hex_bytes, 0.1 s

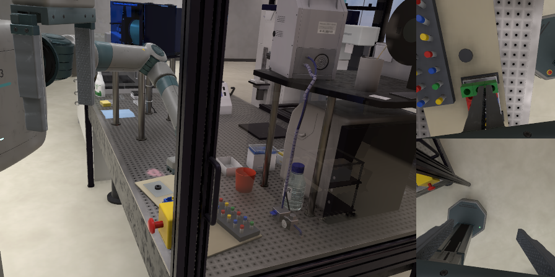R -197 150 505, 0 100 0, -14 0 -99, 128. L -39 651 1146, 1 100 0, -82 0 -57, 3. Base. Camera 1597, 2 34 94, 100 -7 0

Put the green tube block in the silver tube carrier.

8008008008008008000007F57FB855800800800FFF800800800
